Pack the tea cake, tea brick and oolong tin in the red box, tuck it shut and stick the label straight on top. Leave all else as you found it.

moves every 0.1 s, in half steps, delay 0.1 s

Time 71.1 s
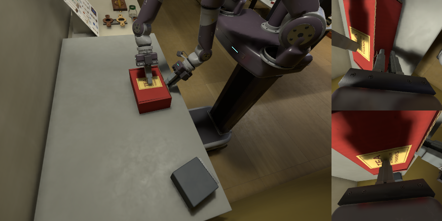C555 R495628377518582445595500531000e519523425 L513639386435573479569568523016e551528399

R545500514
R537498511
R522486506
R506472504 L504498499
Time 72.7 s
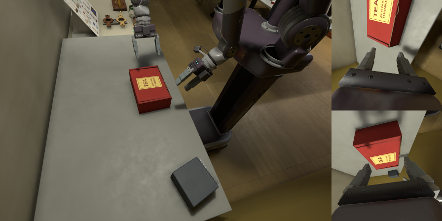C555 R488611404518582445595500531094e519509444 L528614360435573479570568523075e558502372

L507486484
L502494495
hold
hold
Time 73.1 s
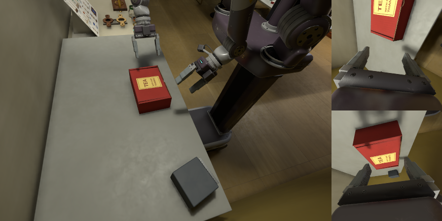C555 R488611404518582445595500531094e519509443 L529611357435573479570568522094e559501370

hold
hold
R504498499
hold
hold
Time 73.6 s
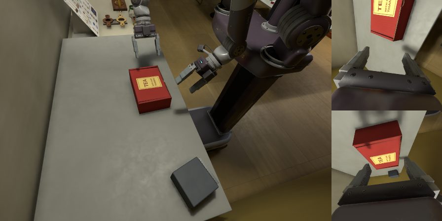C555 R488611403518582445595500531094e519509443 L529611357435573479570568522094e559501370

hold
hold
hold
hold
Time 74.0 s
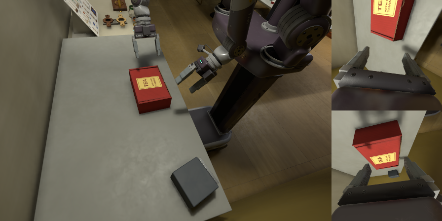C555 R488611403518582445595500531094e519509443 L529611357435573479570568522094e559501370

hold
hold
hold
hold
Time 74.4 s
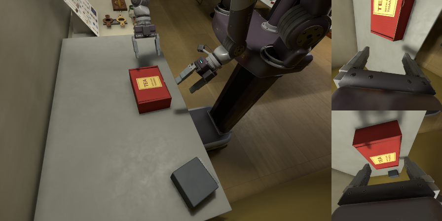C555 R488611403518582445595500531094e519509443 L529611357435573479570568522094e559501370

done
